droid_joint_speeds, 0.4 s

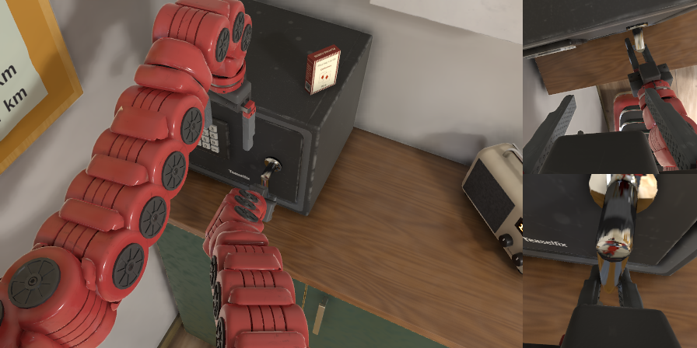R joints 20 25 -31 -7 -67 -10 77, 735 109 61, 67 18 -72, 22 -97 -4, 17. L joints -49 34 31 5 -12 -36 -15, 679 161 296, 5 5 -100, 1 -100 -5, 80. Torso joints 841. Camera 206 -237 975, 50 34 -79, 57 -82 0

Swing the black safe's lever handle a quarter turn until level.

[0.18, -0.06, 0.00, 0.02, 0.15, 0.18, 0.05, 1.00, 0.27, -0.07, -0.35, 0.12, -0.26, 0.03, 0.26, 0.00, 0.000]
